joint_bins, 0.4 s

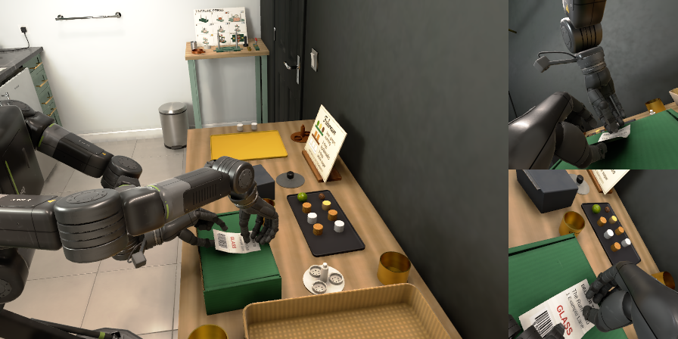R joints 102 34 -110 73 -82 56 -170, 592 -197 97, -21 -11 -97, 87 44 -23, 10, tips 15 34 124, 21 59 125, 4 60 125, -13 60 122, -27 62 110. L joints 58 -14 -88 78 -34 -94 98, 511 -189 119, 81 -6 -59, -59 -18 -79, 17, tips 15 -24 125, 15 -67 125, 7 -44 73, -10 -40 66, -22 -39 59. Torso joints 317. Base. Camera 428 -910 731, 21 83 -51, 97 -26 -3

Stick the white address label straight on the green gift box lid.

128 128 128 128 128 128 128 54 128 128 128 128 128 129 128 128 128 128 128 128 128 128 128 128 129 128 128 128 129 128 33 128 128 128 128 128 128 128 129 128 128 128 128 128 128 128 128 128 128 128
